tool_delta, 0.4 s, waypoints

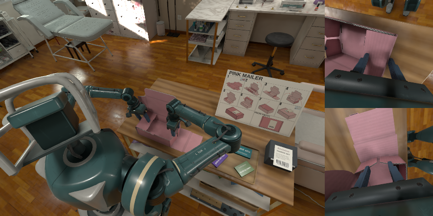R -7 818 548, 0 100 0, -46 0 -89, 51. L -198 821 643, 28 95 -13, -84 31 44, 56. Base. Camera 897, -8 74 66, 99 10 0

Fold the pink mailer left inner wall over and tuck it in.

R501500508499500500501 L499507520491501500487 B500500500
